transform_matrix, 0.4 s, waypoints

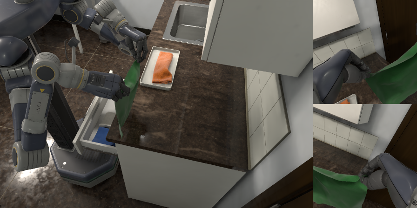R 455 -211 1217, 26 37 -89, 96 1 29, 0, tips 15 42 124, 24 49 125, 6 53 124, -10 43 56, -22 41 51. L 454 -4 1186, 30 -43 -85, -93 8 -37, 0, tips 15 -42 125, 24 -49 125, 6 -51 126, -10 -43 56, -22 -42 51. Base. Camera 658 -655 1761, -11 61 -79, 97 23 3
right matrix: -0.115 0.958 0.263 0.455 0.930 0.011 0.367 -0.211 0.348 0.287 -0.892 1.217; gripper: 0.000; thumb: 0.015 0.042 0.124; index: 0.024 0.049 0.125; middle: 0.006 0.053 0.124; ring: -0.010 0.043 0.056; little: -0.022 0.041 0.051
left matrix: -0.229 -0.927 0.297 0.454 -0.897 0.083 -0.433 -0.004 0.377 -0.366 -0.851 1.186; gripper: 0.000; thumb: 0.015 -0.042 0.125; index: 0.024 -0.049 0.125; middle: 0.006 -0.051 0.126; ring: -0.010 -0.043 0.056; little: -0.022 -0.042 0.051
base: 0.000 0.000 0.000

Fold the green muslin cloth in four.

right matrix: -0.103 0.967 0.233 0.453 0.920 0.004 0.391 -0.247 0.377 0.255 -0.890 1.195; thumb: 0.017 0.056 0.118; index: 0.021 0.041 0.122; middle: 0.005 0.048 0.122; ring: -0.011 0.043 0.056; little: -0.021 0.041 0.052
left matrix: -0.102 -0.963 0.248 0.452 -0.922 -0.002 -0.388 -0.034 0.374 -0.268 -0.888 1.193; gripper: 0.001; thumb: 0.017 -0.063 0.118; index: 0.021 -0.040 0.122; middle: 0.005 -0.041 0.120; ring: -0.010 -0.044 0.056; little: -0.021 -0.041 0.051
